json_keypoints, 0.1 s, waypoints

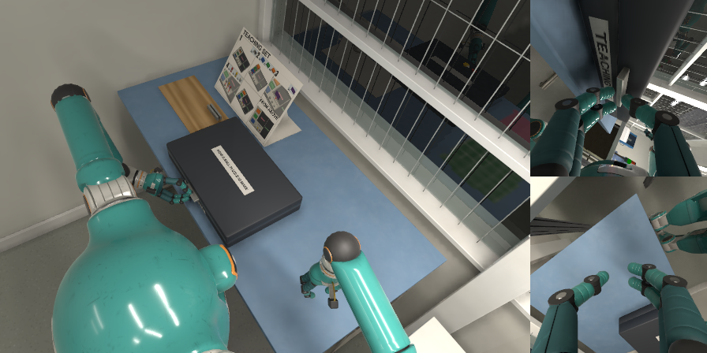R 359 -160 225, 1 0 -100, -86 50 -1, 26, tips 0 -22 145, 12 21 146, -12 21 146. L 237 385 52, 74 -59 -33, 40 -2 92, 7, tips 0 12 146, 12 -14 145, -12 -10 144. Base. Camera 5 -327 1129, 38 47 -80, 84 -54 7
{"right": {"points": [357.5, -159.7, 345.0, 378.5, -171.1, 225.2, 338.9, -148.1, 224.9], "thumb": [0.0, -22.1, 145.4], "index": [11.5, 20.5, 146.5], "middle": [-11.5, 21.0, 146.4]}, "left": {"points": [148.5, 455.1, 91.9, 242.3, 384.3, 64.3, 231.5, 384.8, 39.6], "thumb": [0.0, 12.2, 145.5], "index": [11.5, -13.7, 145.3], "middle": [-11.5, -10.1, 144.4]}, "base": [0.0, 0.0, 0.000]}

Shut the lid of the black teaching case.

{"right": {"points": [356.9, -159.8, 345.3, 378.3, -171.5, 225.5, 337.9, -147.8, 225.1], "thumb": [0.0, -22.0, 144.9], "middle": [-11.5, 21.0, 146.5]}, "left": {"points": [144.7, 456.4, 93.1, 241.5, 385.4, 72.4, 224.5, 386.2, 33.4], "thumb": [0.0, 24.2, 144.5], "index": [11.5, -22.7, 145.3], "middle": [-11.5, -20.1, 145.4]}, "base": [-0.1, -0.3, 0.000]}
